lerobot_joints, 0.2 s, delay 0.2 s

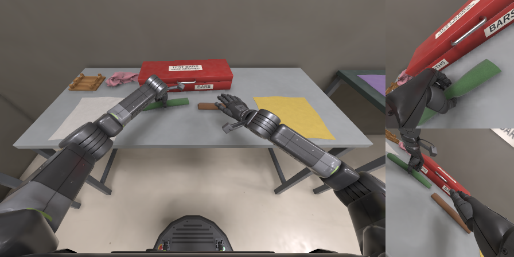R joints 41 44 -49 116 20 -59 46, 527 -149 932, 36 10 -93, 89 25 38, 30, tips 56 103 74, 27 143 97, 5 153 102, -18 145 98, -40 123 85. L joints 65 16 -59 57 26 -65 49, 692 152 876, 7 2 -100, -98 -18 -7, 24, tips 14 -28 124, 20 -67 126, 4 -66 125, -12 -64 121, -28 -63 109. Torso joints 309. Base. Head 0 49. Camera 84 -1 1395, 64 0 -77, 0 -100 0
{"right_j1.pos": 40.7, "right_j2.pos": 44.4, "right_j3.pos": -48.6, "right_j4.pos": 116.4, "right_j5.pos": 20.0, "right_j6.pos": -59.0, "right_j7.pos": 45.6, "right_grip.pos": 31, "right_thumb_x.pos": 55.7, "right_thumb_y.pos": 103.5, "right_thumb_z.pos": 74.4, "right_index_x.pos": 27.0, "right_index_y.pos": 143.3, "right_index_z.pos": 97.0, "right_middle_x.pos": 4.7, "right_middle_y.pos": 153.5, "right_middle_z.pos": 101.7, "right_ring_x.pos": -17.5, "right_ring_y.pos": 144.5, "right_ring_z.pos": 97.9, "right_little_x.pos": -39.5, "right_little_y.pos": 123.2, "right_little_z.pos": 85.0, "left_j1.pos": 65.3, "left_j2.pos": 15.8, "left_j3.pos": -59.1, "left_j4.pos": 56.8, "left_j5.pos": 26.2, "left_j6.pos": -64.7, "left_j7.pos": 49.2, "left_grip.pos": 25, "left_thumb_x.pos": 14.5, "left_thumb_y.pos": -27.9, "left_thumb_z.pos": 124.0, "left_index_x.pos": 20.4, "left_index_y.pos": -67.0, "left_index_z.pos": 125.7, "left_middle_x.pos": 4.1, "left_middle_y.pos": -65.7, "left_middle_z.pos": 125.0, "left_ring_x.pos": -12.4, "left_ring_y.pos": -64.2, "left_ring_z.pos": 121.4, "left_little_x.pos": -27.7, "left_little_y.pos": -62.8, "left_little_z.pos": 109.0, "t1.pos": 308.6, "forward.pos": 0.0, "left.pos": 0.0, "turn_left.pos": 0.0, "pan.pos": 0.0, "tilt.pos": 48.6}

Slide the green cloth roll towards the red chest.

{"right_j1.pos": 40.7, "right_j2.pos": 44.4, "right_j3.pos": -48.6, "right_j4.pos": 116.4, "right_j5.pos": 20.0, "right_j6.pos": -59.0, "right_j7.pos": 45.5, "right_grip.pos": 31, "right_thumb_x.pos": 55.7, "right_thumb_y.pos": 103.4, "right_thumb_z.pos": 74.5, "right_index_x.pos": 27.1, "right_index_y.pos": 143.3, "right_index_z.pos": 97.0, "right_middle_x.pos": 4.7, "right_middle_y.pos": 153.8, "right_middle_z.pos": 101.0, "right_ring_x.pos": -17.6, "right_ring_y.pos": 145.1, "right_ring_z.pos": 97.6, "right_little_x.pos": -40.3, "right_little_y.pos": 123.3, "right_little_z.pos": 85.5, "left_j1.pos": 66.9, "left_j2.pos": 12.2, "left_j3.pos": -59.1, "left_j4.pos": 49.2, "left_j5.pos": 28.2, "left_j6.pos": -56.1, "left_j7.pos": 41.9, "left_grip.pos": 9, "left_thumb_x.pos": 16.5, "left_thumb_y.pos": -42.9, "left_thumb_z.pos": 120.0, "left_index_x.pos": 20.8, "left_index_y.pos": -58.9, "left_index_z.pos": 123.4, "left_middle_x.pos": 4.1, "left_middle_y.pos": -62.7, "left_middle_z.pos": 124.0, "left_ring_x.pos": -12.3, "left_ring_y.pos": -62.6, "left_ring_z.pos": 120.8, "left_little_x.pos": -27.6, "left_little_y.pos": -63.5, "left_little_z.pos": 109.1, "t1.pos": 308.6, "forward.pos": 0.0, "left.pos": -0.1, "turn_left.pos": 0.0, "pan.pos": 0.0, "tilt.pos": 48.6}
